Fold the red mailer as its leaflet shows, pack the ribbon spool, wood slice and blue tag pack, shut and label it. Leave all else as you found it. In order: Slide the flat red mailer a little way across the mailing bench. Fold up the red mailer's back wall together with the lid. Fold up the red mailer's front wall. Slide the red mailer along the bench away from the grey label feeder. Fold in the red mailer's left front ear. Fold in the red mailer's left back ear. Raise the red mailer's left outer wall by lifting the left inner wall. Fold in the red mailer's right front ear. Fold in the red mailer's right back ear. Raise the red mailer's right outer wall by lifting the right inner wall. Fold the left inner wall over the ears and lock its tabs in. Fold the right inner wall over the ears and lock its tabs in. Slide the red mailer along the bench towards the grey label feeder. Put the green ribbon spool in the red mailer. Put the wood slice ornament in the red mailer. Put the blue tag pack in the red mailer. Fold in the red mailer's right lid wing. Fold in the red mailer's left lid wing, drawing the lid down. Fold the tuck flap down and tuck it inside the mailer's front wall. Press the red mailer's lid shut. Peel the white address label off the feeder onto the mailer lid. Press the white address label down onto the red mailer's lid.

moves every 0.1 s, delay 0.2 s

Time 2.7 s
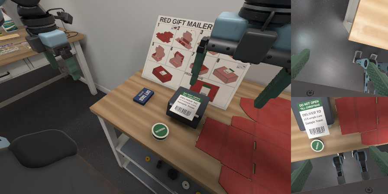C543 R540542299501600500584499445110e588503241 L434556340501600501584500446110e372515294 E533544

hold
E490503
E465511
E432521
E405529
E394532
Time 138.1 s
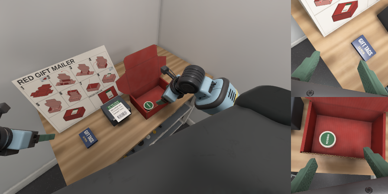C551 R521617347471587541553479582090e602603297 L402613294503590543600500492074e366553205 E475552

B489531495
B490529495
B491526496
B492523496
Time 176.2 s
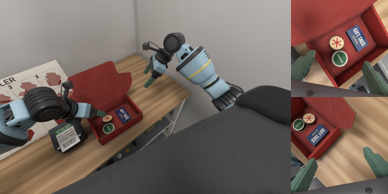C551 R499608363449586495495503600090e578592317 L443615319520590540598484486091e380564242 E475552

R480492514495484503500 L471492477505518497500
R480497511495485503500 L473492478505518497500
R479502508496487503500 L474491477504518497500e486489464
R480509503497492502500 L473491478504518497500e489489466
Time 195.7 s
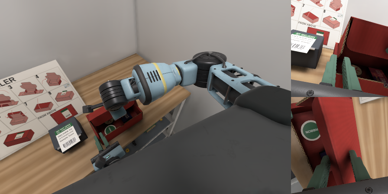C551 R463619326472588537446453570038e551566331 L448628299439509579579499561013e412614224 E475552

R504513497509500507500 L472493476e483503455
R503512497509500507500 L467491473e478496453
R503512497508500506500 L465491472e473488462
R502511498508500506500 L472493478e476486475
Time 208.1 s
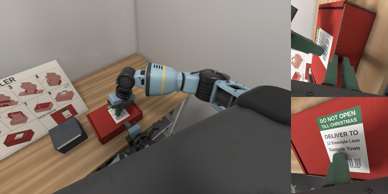C551 R466634327469593478574538555000e558580327 L476638317447547571528588463009e445619231 E475552

R508502489
R503502495
hold
hold
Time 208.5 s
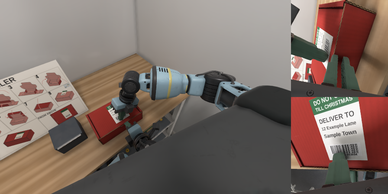C551 R470634322469593478574538555000e563581326 L476638317447547571528588463009e445619231 E475552

R502486501501499498500e499489506 L502488495
R504471503502499497500 L505475488499500499500
R507469509502500498500 L501474487499500499500
R512479514501500498540 L493484488499500499500
R521487524502500497540 L481490489499500499500
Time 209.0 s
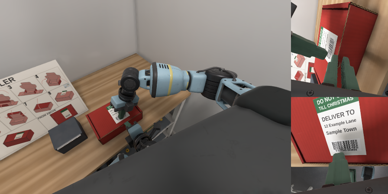C551 R471627323472594480575535556000e564575328 L478631314448548571529588462009e445619230 E475552

R528490532503500496540 L471493489498500499500
R534491537503500496540 L462494486e468500487
R536491539503500496540 L457494484498499499500e462499484
R537492539503500495540 L455493485498499499500
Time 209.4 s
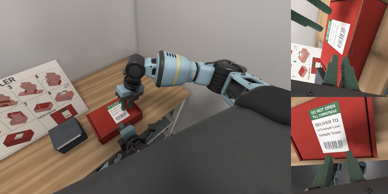C551 R480621332476595482576530557033e569572330 L470627309449550570530587460009e439620227 E475552

R537492540503500495540 L454494485498500499540
R537491541503500495533e516485501 L453494484498500499540
R534493537503500496500e513486501 L454494483498500499540
R521495522502500497500 L454494484498500499540
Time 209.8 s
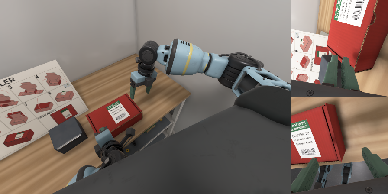C551 R495618350482597487578522558091e578566330 L451624303449553568531585458010e422619219 E475552

R507499507 L455494484498500498540
L454494484498499498540e462481473
L457494485498499499540
R500500500 L473496491499500500528
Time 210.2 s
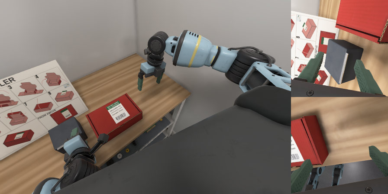C551 R505615360486598489579518559110e581562330 L431621295451556567533583455068e406614207 E475552

hold
L500500500
hold
L500500500
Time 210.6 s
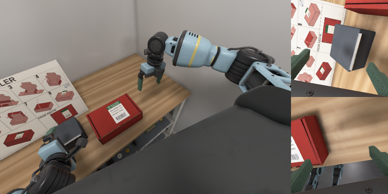C551 R505615360486598489579517559110e581563331 L419620291451557566534582454110e396608200 E475552

hold
hold
hold
hold
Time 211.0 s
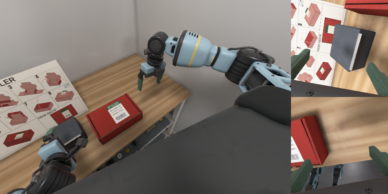C551 R505615360486598489579517559110e581562330 L419620291451557566534582454110e396609200 E475552

hold
hold
hold
hold
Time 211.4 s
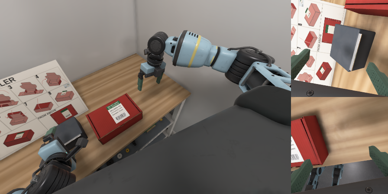C551 R505615360486598489579517559110e581562330 L419620291451557566534582454110e396609200 E475552

done
